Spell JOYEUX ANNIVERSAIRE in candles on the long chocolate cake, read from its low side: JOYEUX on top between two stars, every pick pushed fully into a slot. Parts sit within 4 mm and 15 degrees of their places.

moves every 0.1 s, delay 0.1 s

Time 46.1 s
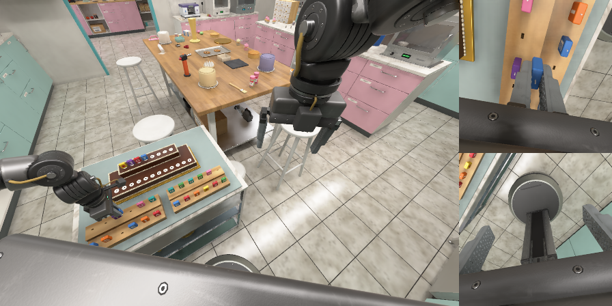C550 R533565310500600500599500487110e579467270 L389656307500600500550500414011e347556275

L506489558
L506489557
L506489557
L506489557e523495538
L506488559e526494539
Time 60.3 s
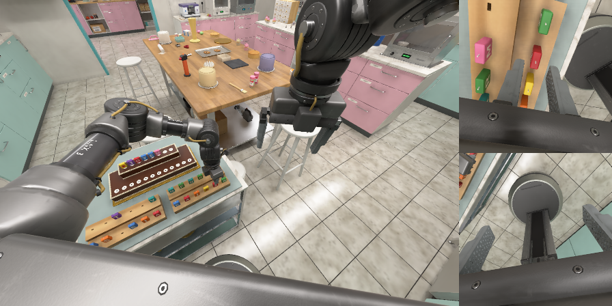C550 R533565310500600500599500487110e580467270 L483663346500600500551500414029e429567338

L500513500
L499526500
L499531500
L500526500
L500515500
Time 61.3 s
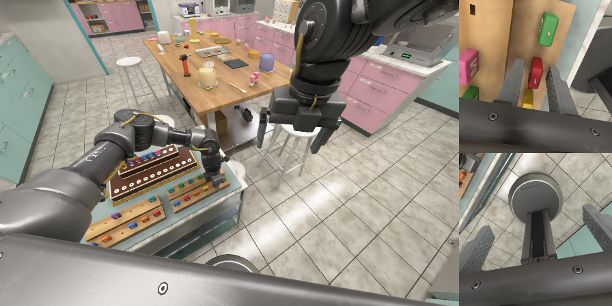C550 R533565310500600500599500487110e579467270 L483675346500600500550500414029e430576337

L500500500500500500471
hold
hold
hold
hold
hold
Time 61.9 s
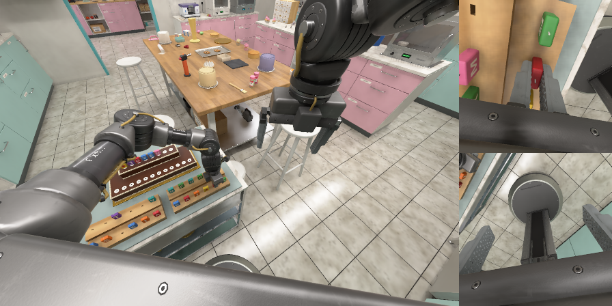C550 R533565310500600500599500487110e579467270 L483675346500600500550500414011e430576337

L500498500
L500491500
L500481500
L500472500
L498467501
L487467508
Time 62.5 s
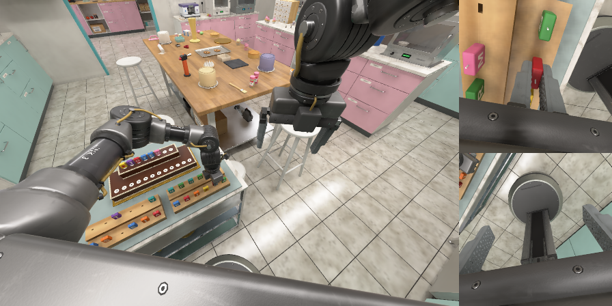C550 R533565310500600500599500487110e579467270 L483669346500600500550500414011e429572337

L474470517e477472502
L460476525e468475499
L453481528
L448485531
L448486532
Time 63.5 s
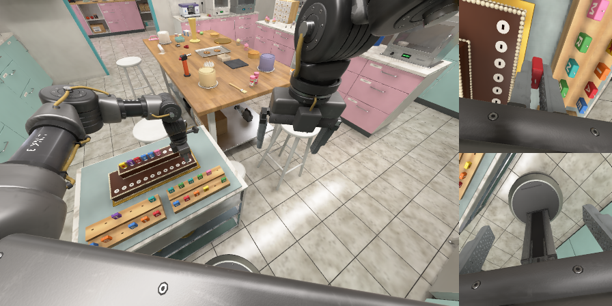C550 R533565310500600500599500487110e579467270 L445650369500600500550500414011e402556333

L448487532500500501500
L448487532
L450489531
L457494526
L465499521
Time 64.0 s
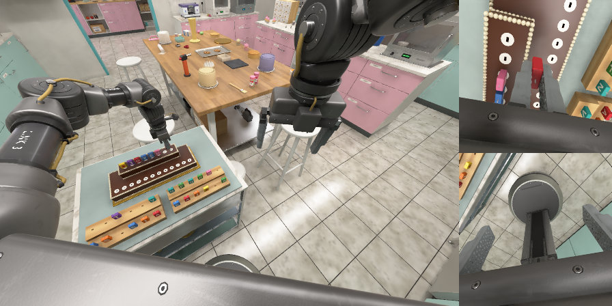C550 R533565310500600500599500487110e579467270 L420644384500600499550499414011e398551332

L480501512
hold
L500500501
hold
hold
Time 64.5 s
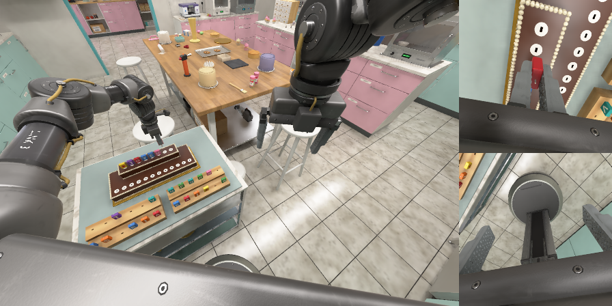C550 R533565310500600500599500487110e579467270 L411643389500600500550500414011e401552333

L500511499
L500521498500500499500
L500525498
L500521499
L500517500
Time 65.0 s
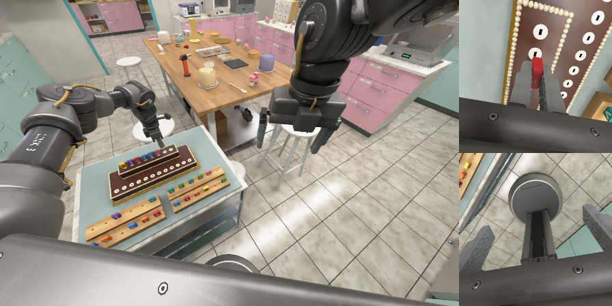C550 R533565310500600500599500487110e579467270 L411650389500600500550499414011e402556333

L500515500
L500516500
L500517500
L500512500
L500505500
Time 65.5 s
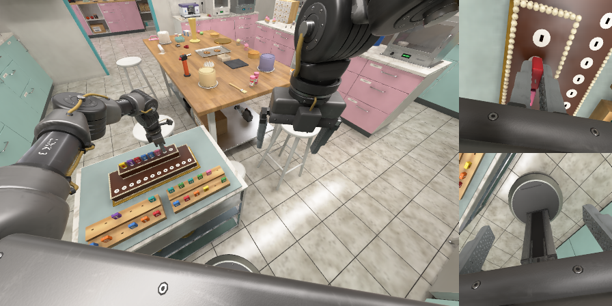C550 R533565310500600500599500487110e579467270 L411658389501600500550499414011e404562334

hold
hold
hold
L500500500500500500518
hold
hold
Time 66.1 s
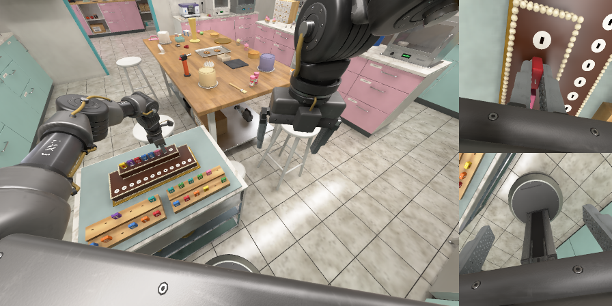C550 R533565310500600500599500487110e579467270 L411659389500600500550500414011e404563334

hold
hold
hold
L500493500
L500480500
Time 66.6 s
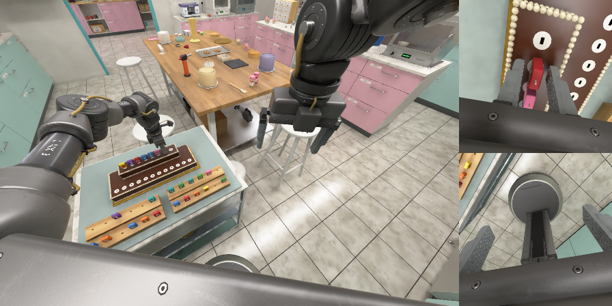C550 R533565310500600500599500487110e579467270 L411659389500600500550500414029e404563334

L507473494
L519477484e482477494
L531487474
L539497468
L543504465
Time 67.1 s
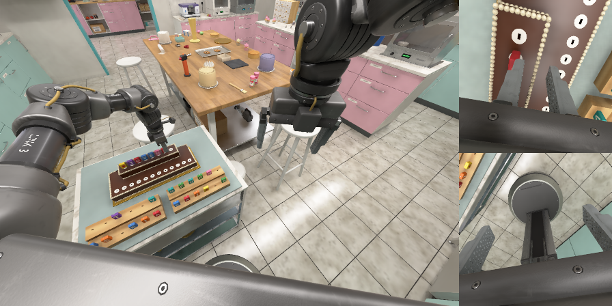C550 R533565310500600500599500487110e580467270 L419650383500600500550500414029e398555332

L544508464
L544509464
L544510464
L545510464
L544510464e517508507
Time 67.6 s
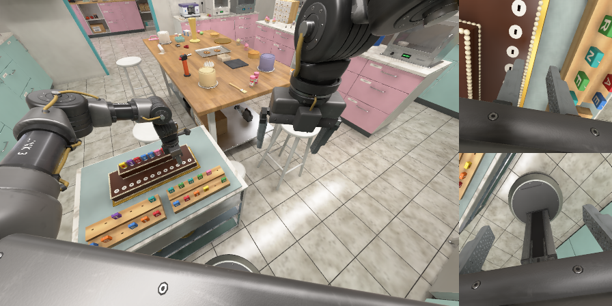C550 R533565310500600500599500487110e580467270 L440654366500600500550500414029e397557331

L544510464
L544509464
L544510464
L544510464
L539511468
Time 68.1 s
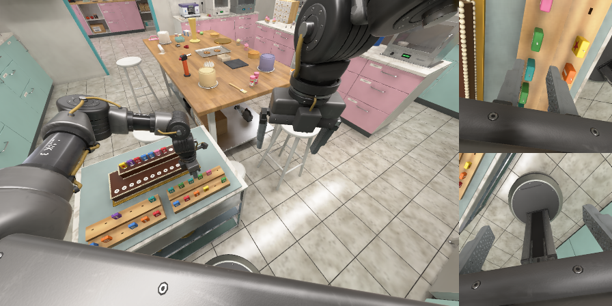C550 R533565310500600500599500487110e579467270 L458658351500600500550500414029e406563334

L532513473
L522512482
L511507491
L503502498500500500500
hold
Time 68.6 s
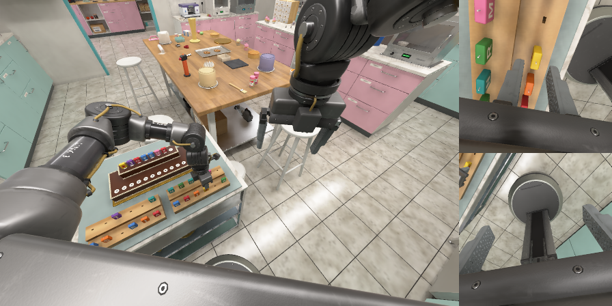C550 R533565310500600500599500487110e579467270 L472663340500600500550500414029e417569336

hold
hold
hold
L500513499e503504500
L500526499e505514498
L499532498
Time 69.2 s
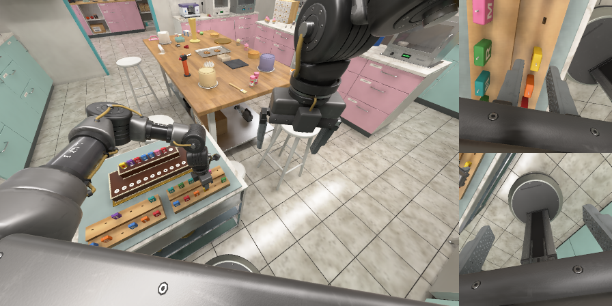C550 R533565310500600500599500487110e579467270 L472666340500600500550500414029e417569336

L500526499
L500516500
L500506500
hold
hold
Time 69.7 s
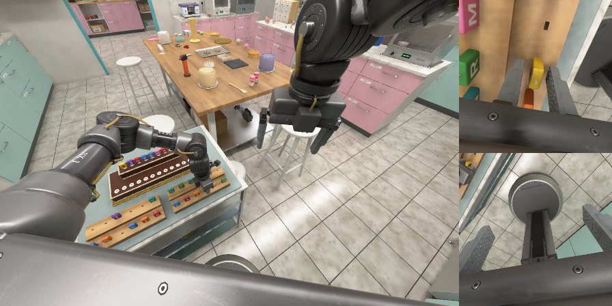C550 R533565310500600500599500487110e579467270 L472675339500600500550500414029e419576335

hold
L500500500500500500471
hold
hold
hold
hold
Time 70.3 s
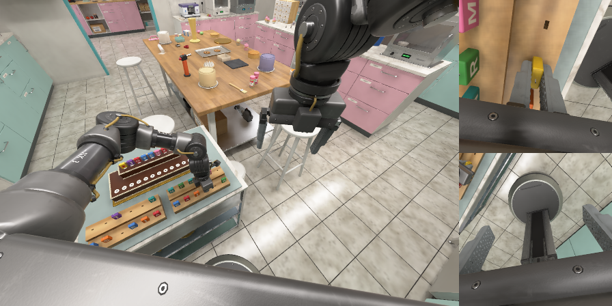C550 R533565310500600500599500487110e579467270 L472675339500600500550500414011e419576335

hold
L500498500
L500490500
L500481501
L500472500
L499468501
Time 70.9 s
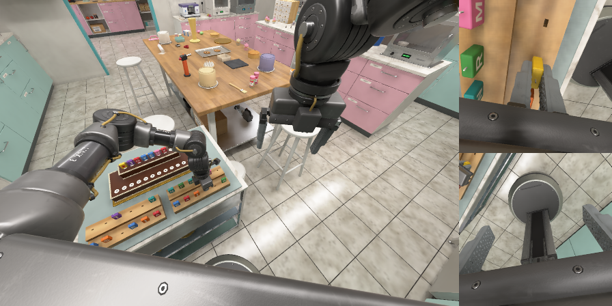C550 R533565310500600500599500487110e579467270 L472672339500600500550500414011e418574335

L491467509
L481470520
L471476530e478477498
L465481536e476479496
L461485539e477482495
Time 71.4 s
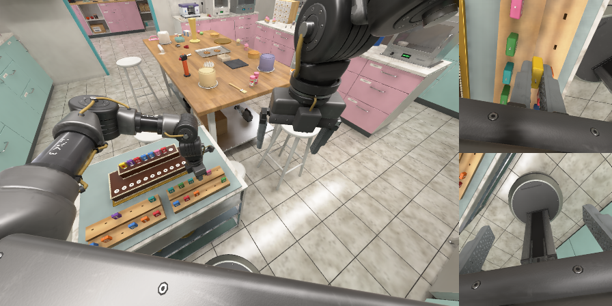C550 R533565310500600500599500487110e579467270 L466658345500600500550500414011e411564336

L460486540
L462487539
L462487540
L462487540
L461487540
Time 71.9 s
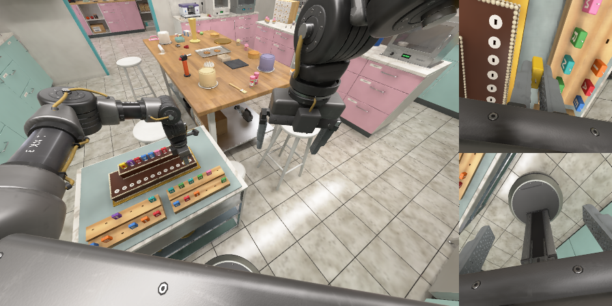C550 R533566310500600500599500487110e579467270 L448651364500600500550499414011e402557333

L461487539
L461488539
L461488539
L462489539
L468494534
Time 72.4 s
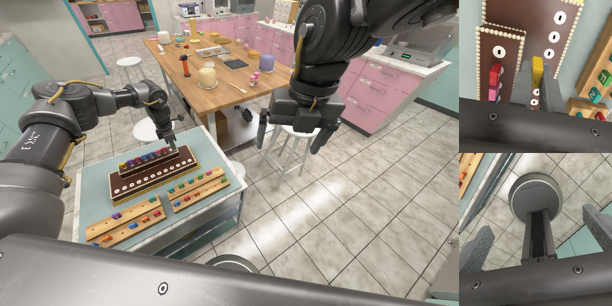C550 R533566310500600500599500487110e579467270 L427645385501600499550499414011e402553334

L475498527
L485501515
hold
L499500501
hold
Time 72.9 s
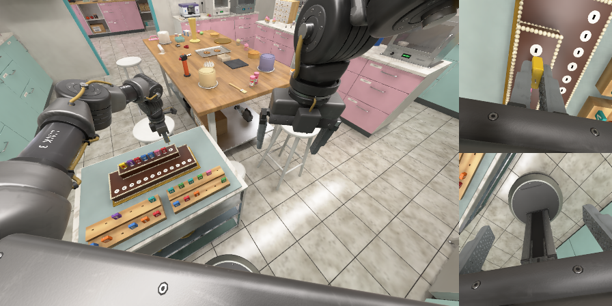C550 R533566310500600500599500487110e579467270 L418644394500600500550500414011e410554336

hold
hold
L500511499
L499521497
L499526497
L499521499
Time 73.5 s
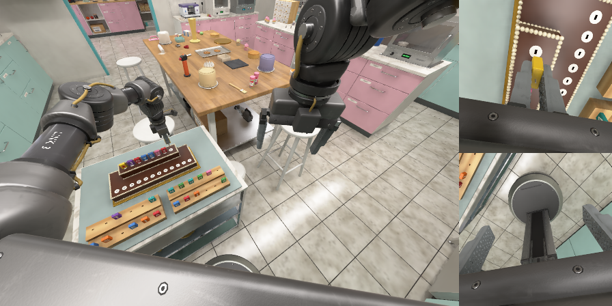C550 R533566310500600500599500487110e579467270 L418648393500600500550500414011e410557336

L501517500
L501515500e505507501
L501516500
L500517500
L500512499
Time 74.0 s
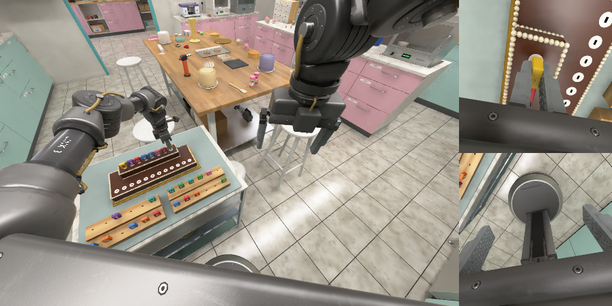C550 R533565310500600500599500487110e579467270 L418656393500600500550500414011e413562337

hold
L500501500
hold
hold
hold
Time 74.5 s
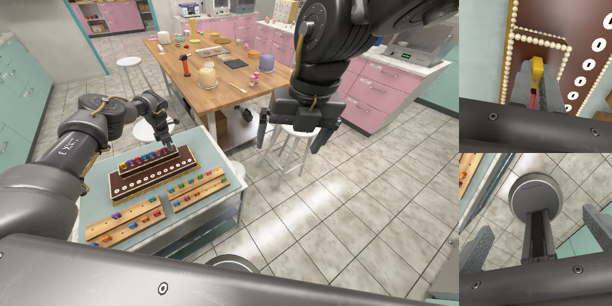C550 R533565310500600500599500487110e579467270 L418659393500600500550500414011e414564337

L500501500500500501518
hold
hold
hold
hold
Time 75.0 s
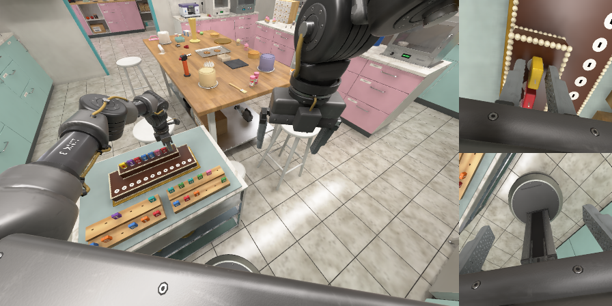C550 R533565310500600500599500487110e579467270 L418659393499600500550500414029e414564337

hold
L500496500
L500485500
L500473498
L500464490
